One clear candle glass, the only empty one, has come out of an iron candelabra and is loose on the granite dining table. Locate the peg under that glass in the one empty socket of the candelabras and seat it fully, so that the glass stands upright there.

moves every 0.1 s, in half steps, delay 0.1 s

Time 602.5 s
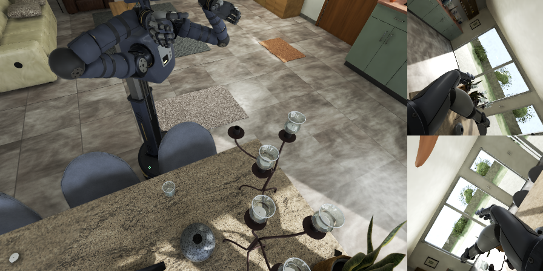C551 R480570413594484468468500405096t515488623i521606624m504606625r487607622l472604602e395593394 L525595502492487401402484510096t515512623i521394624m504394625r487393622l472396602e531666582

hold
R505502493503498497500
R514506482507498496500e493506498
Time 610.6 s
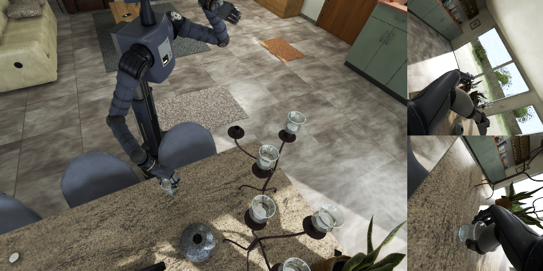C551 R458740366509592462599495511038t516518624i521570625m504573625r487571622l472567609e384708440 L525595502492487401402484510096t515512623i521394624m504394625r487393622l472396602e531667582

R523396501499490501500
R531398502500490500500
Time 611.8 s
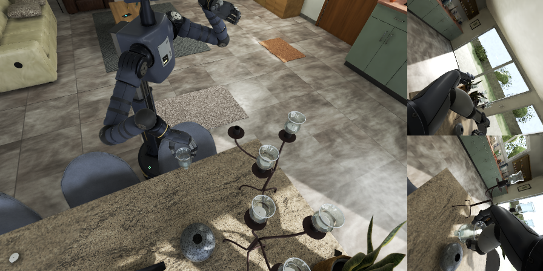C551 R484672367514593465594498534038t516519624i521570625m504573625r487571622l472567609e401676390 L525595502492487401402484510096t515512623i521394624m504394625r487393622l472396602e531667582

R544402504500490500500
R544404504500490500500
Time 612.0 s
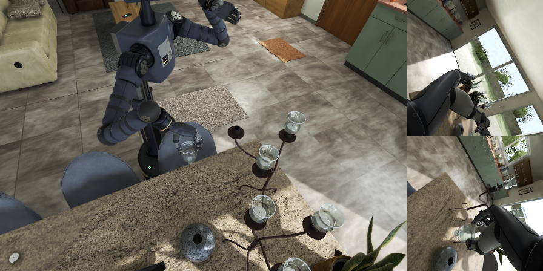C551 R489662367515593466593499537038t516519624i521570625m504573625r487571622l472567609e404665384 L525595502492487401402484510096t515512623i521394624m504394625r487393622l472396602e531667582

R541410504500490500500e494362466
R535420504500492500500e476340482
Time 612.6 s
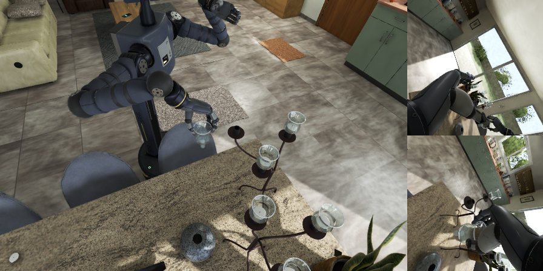C551 R502634368516593468589501546038t516519624i521570625m504573625r487571622l472567609e402610383 L524595502492487401402484510096t515512623i521394624m504394625r487393622l472396602e531667582

R590454530501490499500
R584478532500492500500
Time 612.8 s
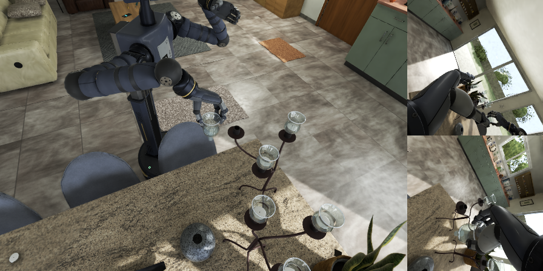C551 R511627371518593468587500549038t515518624i521569625m504573625r488571622l472567609e410599386 L524595502492487401402484510096t515512623i521394624m504394625r487393622l472396602e531666582

R572494530500494500500
R551502524
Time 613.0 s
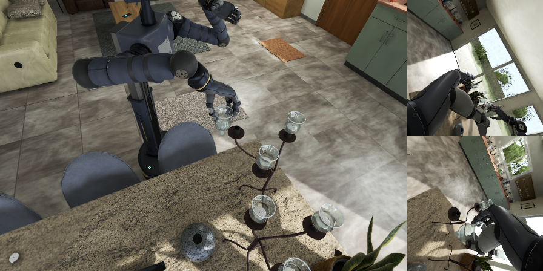C551 R520626375518593469586501552038t515518624i521569625m504573625r488571622l472567609e418594388 L525595502492487401402484510096t515512623i521394624m504394625r487393622l472396602e531666582

R534502518
R521502511
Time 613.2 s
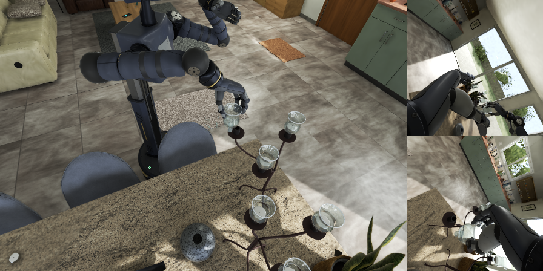C551 R525626377518593469585501552038t515518624i521569625m504573625r488571622l472567609e421592389 L525595502492487401402484510096t515512623i521394624m504394625r487393622l472396602e531666582

R511502506
R504502502500498500500
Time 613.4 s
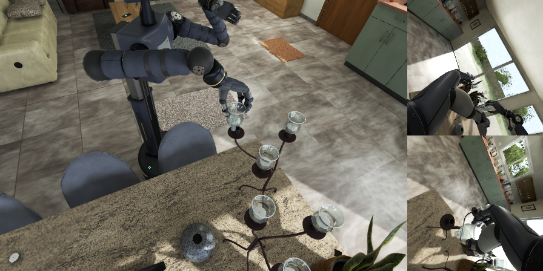C551 R527626378518593469585500552038t515518624i521569625m504573625r488571622l472567609e422592390 L525595502492487401402484510096t515512623i521394624m504394625r487393622l472396602e531666582

hold
hold
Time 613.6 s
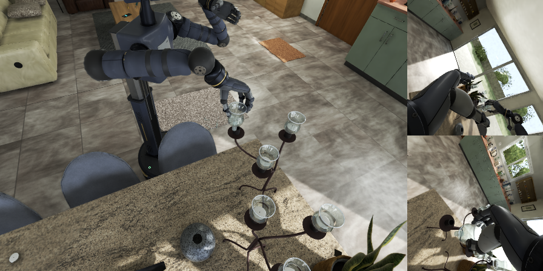C551 R528626378519593469585501553038t515518624i521569625m504573625r488571622l472567609e423592390 L525595502492487401402484510096t515512623i521394624m504394625r487393622l472396602e531666582

hold
R499498501
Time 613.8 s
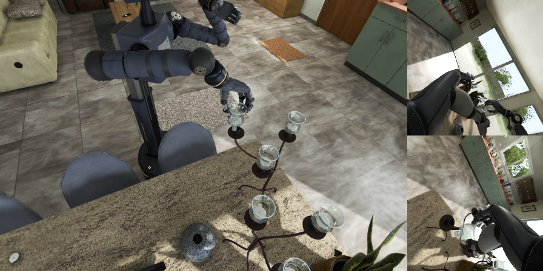C551 R528626378519593469585500553038t515518624i521569625m504573625r488571622l472567609e423592390 L525595502492487401402484510096t515512623i521394624m504394625r487393622l472396602e531666582

hold
R499498501
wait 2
R504502510
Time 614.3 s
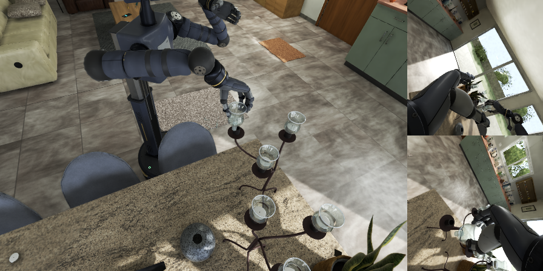C551 R528626378519593469585500553038t515518624i521569625m504573625r488571622l472567609e423592390 L525595502492487401402484510096t515512623i521394624m504394625r487393622l472396602e531667582

R511506522501500501500t501534490i499484495m500489497r500495499
R518512532504500502500t502538487i499481494m500488496r500494499
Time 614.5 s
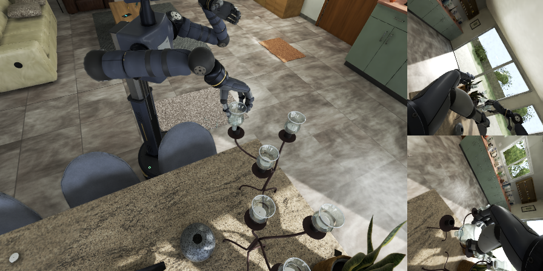C551 R528626379518593470585501553038t515518624i521569625m504573625r488571622l472567609e424591390 L524595502492487401402484510096t515512623i521394624m504394625r487393622l472396602e531667582

R521514535505500503500t503540486i499479494m500486496l500498500
R517518528
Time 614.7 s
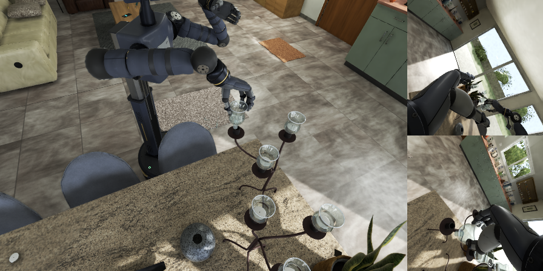C551 R530627382518594471585500553037t515519624i521569625m503573625r487571622l472567609e424591390 L524595502492487401402484510096t515512623i521394624m504394625r487393622l472396602e531667582

R510520518e509506498
R504518507i500479493m501485495r501493498
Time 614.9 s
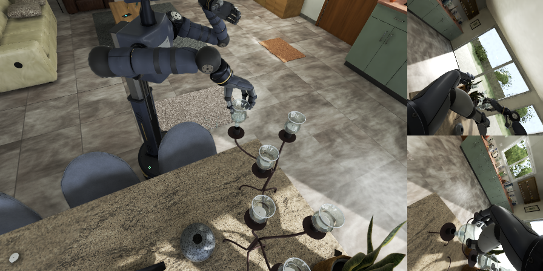C551 R532630386517595472585501553037t515519624i520569626m503573626r487571622l472566609e427590391 L525595502492487401402484510096t515512623i521394624m504394625r487393622l472396602e531667582

R499510501503500500500
R499504499t501538487i500480494m501486496r501494498
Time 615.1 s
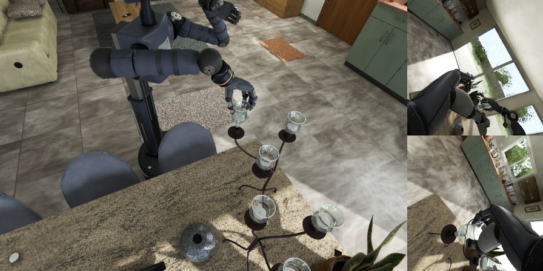C551 R532632386517595472585501553036t516519624i521569626m503573626r487571622l472566609e427591390 L525595502492487401402484510096t515512623i521394624m504394625r487393622l472396602e531666582

Rt501537488
hold
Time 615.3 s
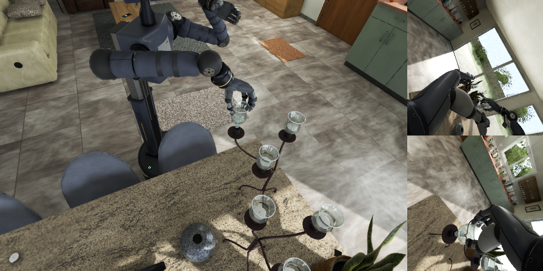C551 R532632386516595473585500553036t516519624i521569626m503573626r487571621l472566609e427591390 L525595502492487401402484510096t515512623i521394624m504394625r487393622l472396602e531666582

Rt501535489i499482495m501487496r501495499
Rt501534489i499483495
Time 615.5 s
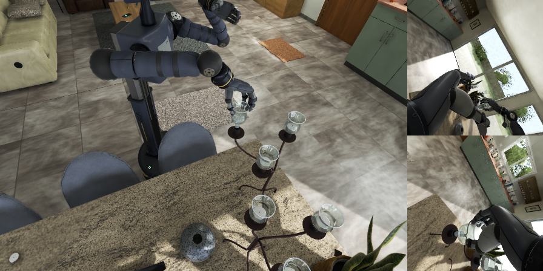C551 R532632386516595473585500553037t515519624i521569626m503573626r487571621l472566609e427591390 L525595502492487401402484510096t515512623i521394624m504394625r487393622l472396602e531666582

Rt500533490m501488496
hold
Rr500495499
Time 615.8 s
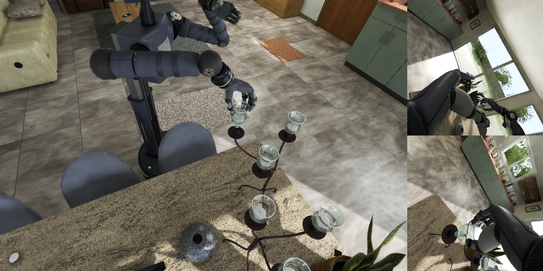C551 R532632386517595473585500553037t515519624i521569626m504573626r488571622l472566609e427591390 L525595502492487401402484510096t515512623i521394624m504394625r487393622l472396602e531666582

hold
R500502503
R500504503
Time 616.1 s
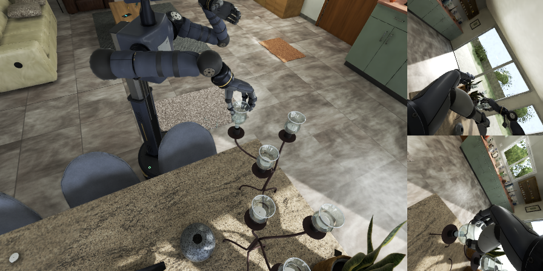C551 R532632386517595473585500553037t515519624i521569626m504573626r487571622l472566609e427591390 L525595502492487401402484510096t515512623i521394624m504394625r487393622l472396602e531666582

R501506501
R500508500
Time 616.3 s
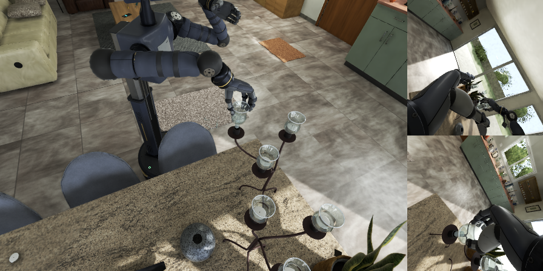C551 R532633386516595473585500553037t515519624i521569626m504573626r487571622l472566609e427591390 L525595502492487401402484510096t515512623i521394624m504394625r487393622l472396602e531666582

R500510500
R500510500
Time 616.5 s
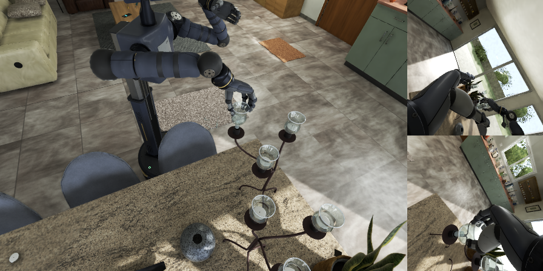C551 R532634386516595473585500553037t515519624i521569626m504573626r487571622l472566609e427592390 L525595502492487401402484510096t515512623i521394624m504394625r487393622l472396602e531666582

R499508501
R499508501
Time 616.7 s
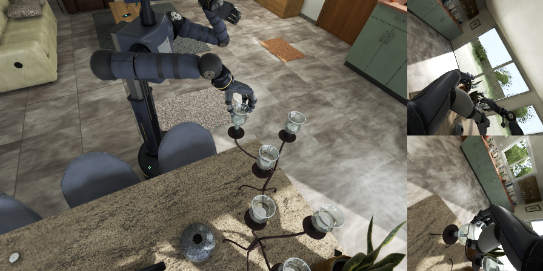C551 R533635386517595473585500553037t515519624i521569626m504573626r487571622l472566609e427592390 L525595502492487401402484510096t515512623i521394624m504394625r487393622l472396602e531666582

hold
hold
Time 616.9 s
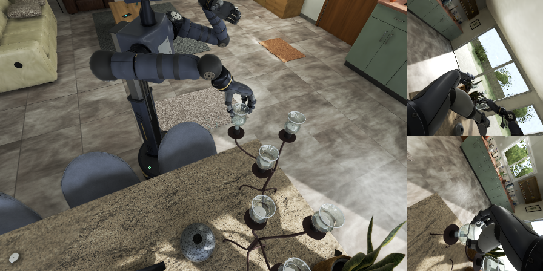C551 R532636387517595473585500553037t515519624i521569626m504573626r487571622l472566609e427592390 L525595502492487401402484510096t515512623i521394624m504394625r487393622l472396602e531666582

hold
R501508499
R500514497
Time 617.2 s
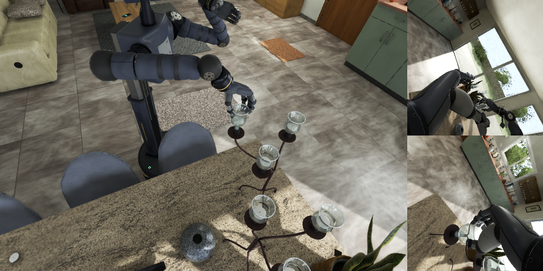C551 R532636387517595473585500553037t515519624i521569626m504573626r487571622l472566609e427592390 L525595502492487401402484510096t515512623i521394624m504394625r487393622l472396602e531666582

R500518497501500501500
R500520497
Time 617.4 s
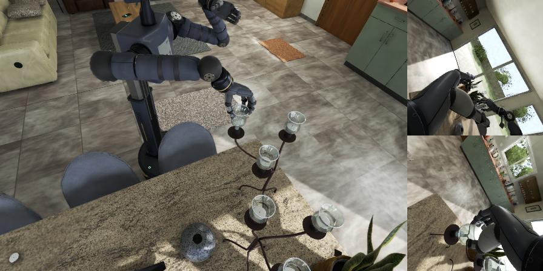C551 R532637386517595473585500553037t515519624i521569626m504573626r487571622l472566609e427592390 L524595502492487401402484510096t515512623i521394624m504394625r487393622l472396602e531666582

R502520496
R502518496501500501500
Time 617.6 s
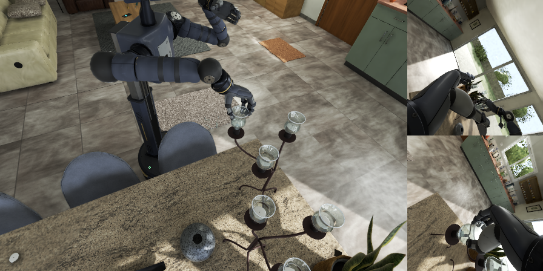C551 R533639386516595473585500553037t515519624i521569626m504573626r487571622l472566609e427593389 L525595502492487401402484510096t515512623i521394624m504394625r487393622l472396602e531667582

R500514497
R500510497503500500500
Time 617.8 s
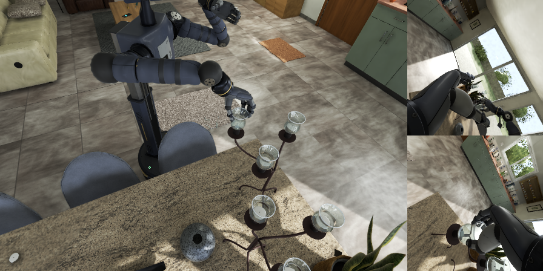C551 R533641386516595474585500553037t515519624i521569626m504573626r487571622l472566609e427594389 L525595502492487401402484510096t515512623i521394624m504394625r487393622l472396602e531666582

Rt502533490m501487496
hold
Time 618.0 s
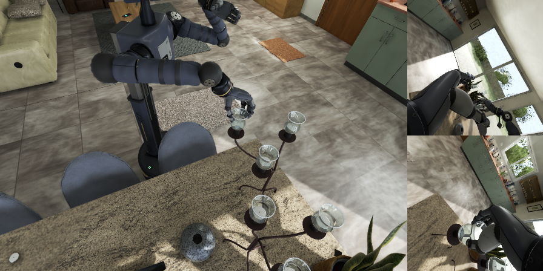C551 R533641386516595475585500553037t515519624i521569626m504573626r487571622l472566609e427594389 L524595503492487401402484510096t515512623i521394624m504394625r487393622l472396602e531666582

hold
hold
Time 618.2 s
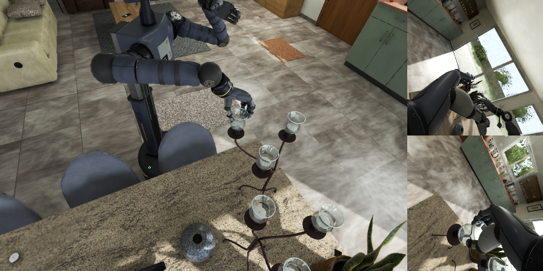C551 R533641386516595475585500553037t515519624i521569626m504573626r487571622l472566609e427594389 L524595503492487401402484510096t515512623i521394624m504394625r487393622l472396602e531667582

hold
R501506499
R500504500
R500500500
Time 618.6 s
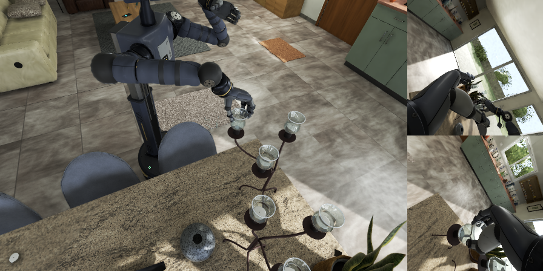C551 R533641386516595475585500553037t515519624i521569626m504573626r487571622l472566609e427594389 L524595502492487401402484510096t515512623i521394624m504394625r487393622l472396602e531667582

R500496500
hold
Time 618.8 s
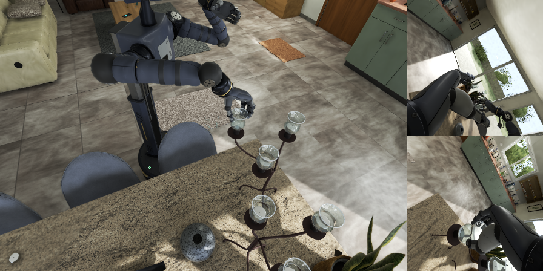C551 R533641386516596475585500553037t515519624i521569626m504573626r487571622l472566609e427594389 L525595502492487401402484510096t515512623i521394624m504394625r487393622l472396602e531667582

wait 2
R499500501t501518497i499491498m500493498r500497500
R499502501t499500500i500499500m500499500r500499500
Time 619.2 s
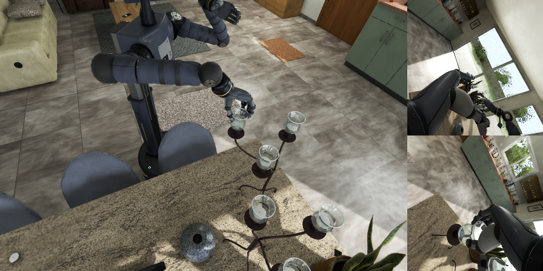C551 R533641386516596475585500553037t515519624i521569626m504573626r487571622l472566609e427594389 L525595502492487401402484510096t515512623i521394624m504394625r487393622l472396602e531666582

Rt500499500i500502500m500501500r500502500l500502500
Rt500498500i500503500m500503500r500503500l500503500
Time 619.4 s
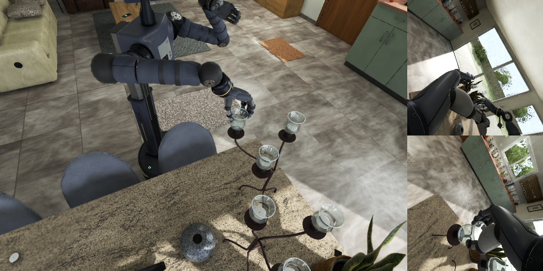C551 R532641386516596475585500553039t515517625i521569626m504573626r487571622l472566609e427594389 L525595502492487401402484510096t515512623i521394624m504394625r487393622l472396602e531666582

Rt500498500i500504500m500504500r500505500l500505500
Rt500494500i500509500m500508500r500508500l500512500
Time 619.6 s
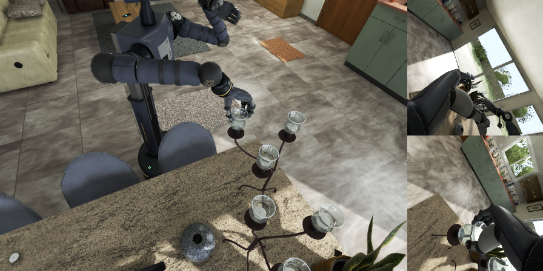C551 R532641386516596475585500553042t515516625i521572626m504575626r487574622l472568609e427594389 L525595502492487401402484510096t515512623i521394624m504394625r487393622l472396602e531666582

Rt500488499i500516499m500514499r500514500l499521500
Rt500482499i500522499m500520499r500518500l499522498
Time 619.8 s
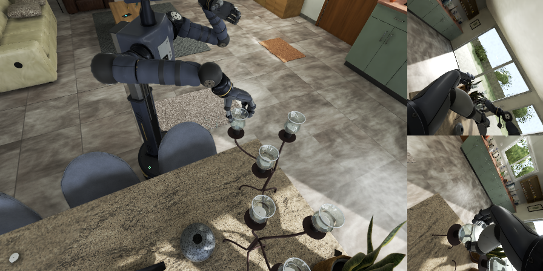C551 R532641386516596475585500553051t515513625i521577626m504580626r487579622l472575610e427594389 L525595502492487401402484510096t515512623i521394624m504394625r487393622l472396602e531666582

Rt500478499i500523500m500524500r500525500l500520495
R500498500t500483499i500516500m500517500l501515493
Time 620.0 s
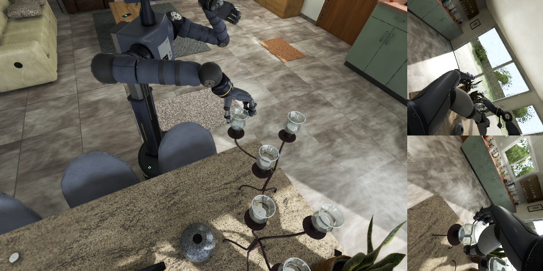C551 R532641386516596475585500553085t515497624i521596626m504597626r487595622l471593608e427594389 L525595502492487401402484510096t515512623i521394624m504394625r487393622l472396602e531666582

R500488500r500511499
R500478500i500504499l500507496
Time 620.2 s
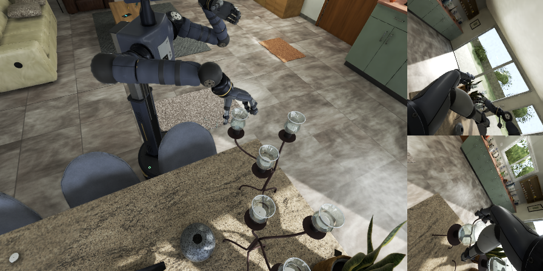C551 R532640386516596475585500553096t515488623i521603625m504605626r487606622l472601604e427594389 L525595502492487401402484510096t515512623i521394624m504394625r487393622l472396602e531666582

R499472501i500503499
R499468501
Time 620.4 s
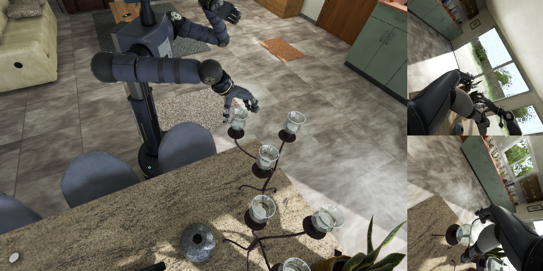C551 R532637386516596475585500553096t515488623i521605624m504606626r487606622l472602604e427593390 L525595502492487401402484510096t515512623i521394624m504394625r487393622l472396602e531666582

R499460501
R497450503
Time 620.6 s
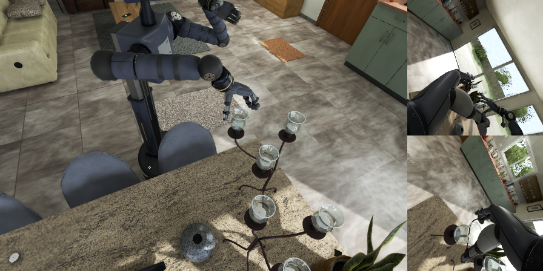C551 R532634386516596475585500553096t515488623i521606624m504606626r487606622l473602604e427592390 L525595502492487401402484510096t515512623i521394624m504394625r487393622l472396602e531666582

R484444512e487488506
R465446523
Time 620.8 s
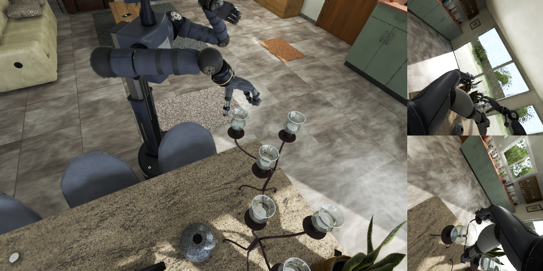C551 R531627387516596475585500553096t515488623i521606624m504606626r487606622l473602604e426590391 L525595502492487401402484510096t515512623i521394624m504394625r487393622l472396602e531666582

R445462535
R434478543
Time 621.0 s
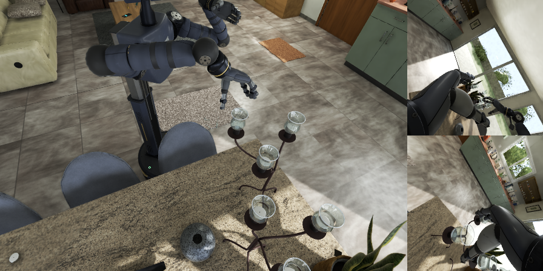C551 R527623390516596475585500553096t515488623i521606624m504606626r487606622l473602604e424589392 L525595502492487401402484510096t515512623i521394624m504394625r487393622l472396602e531666582

R429486544
R432490544e438516496
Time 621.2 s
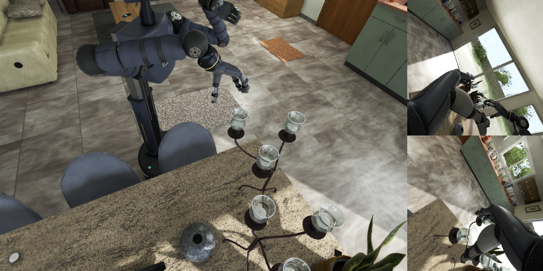C551 R518621396516595475585500553096t515488623i521606624m504606626r487606622l473602604e414589392 L524595502492487401402484510096t515512623i521394624m504394625r487393622l472396602e531667582

R439490540e448518495
R448492535e458516497
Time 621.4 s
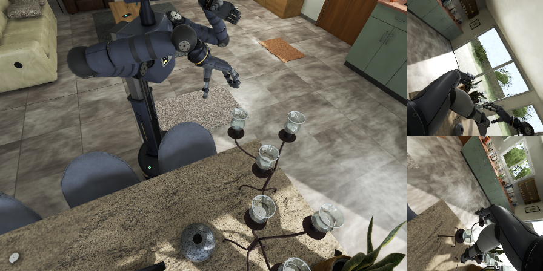C551 R512620399516595475585500553096t515488623i521606624m504606626r487606622l473602604e410590391 L524595502492487401402484510096t515512623i521394624m504394625r487393622l472396602e531667582

R460494527
R469496519
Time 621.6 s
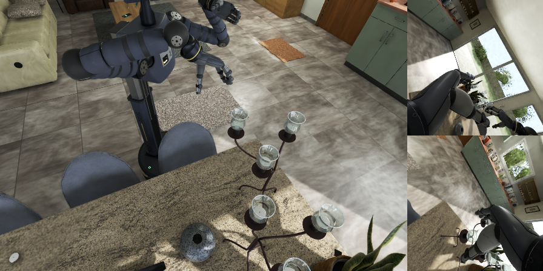C551 R507619403516595475585500553096t515488623i521606624m504606626r487606622l473602604e406592391 L525595502492487401402484510096t515512623i521394624m504394625r487393622l472396602e531667582

R481496514
R490496509
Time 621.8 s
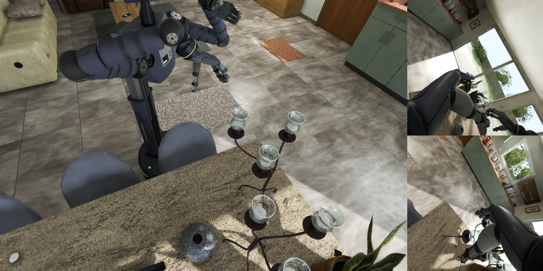C551 R504618405516595475585500553096t515488623i521606624m504606626r487606622l473602604e402594391 L524595502492487401402484510096t515512623i521394624m504394625r487393622l472396602e531667582

hold
hold
